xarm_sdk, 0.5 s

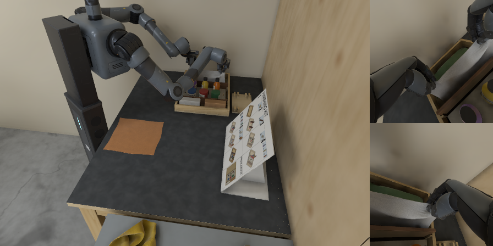R 670 -290 948, 18 11 -98, 94 29 20, 0, tips 18 44 121, 24 57 124, 6 53 123, -14 43 56. L 558 -143 952, 4 -6 -100, -90 -43 -1, 0, tips 17 -43 121, 24 -57 124, 6 -55 123, -14 -43 57. Base. Camera -456 -1138 1679, 53 55 -64, 73 -69 1
right.set_servo_cartesian([670.1, -290.1, 948.4, 168.3, -3.2, 107.8])
right.set_gripper_position(0)
right.move_thumb(17.8, 43.7, 121.2)
right.move_index(24.4, 57.2, 124.1)
right.move_middle(5.6, 53.4, 122.8)
right.move_ring(-13.6, 42.8, 56.2)
left.set_servo_cartesian([557.5, -142.5, 952.0, -179.5, -3.7, -64.5])
left.set_gripper_position(0)
left.move_thumb(16.5, -43.0, 121.0)
left.move_index(24.4, -57.3, 124.0)
left.move_middle(5.6, -54.9, 123.1)
left.move_ring(-13.5, -42.7, 56.5)
base.move(0.0, 0.0, 0.0)

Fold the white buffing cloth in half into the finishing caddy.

right.set_servo_cartesian([688.2, -275.6, 934.7, 168.2, -3.1, 110.1])
right.move_thumb(20.8, 64.6, 111.1)
right.move_index(23.4, 45.0, 118.8)
right.move_middle(5.6, 43.7, 117.8)
right.move_ring(-13.5, 42.8, 56.1)
left.set_servo_cartesian([574.5, -128.1, 936.6, -179.9, -3.4, -62.2])
left.move_thumb(20.3, -62.8, 111.8)
left.move_index(23.5, -44.5, 118.9)
left.move_middle(5.6, -45.9, 118.6)
left.move_ring(-13.5, -42.7, 56.4)
base.move(-0.2, 0.0, 0.0)
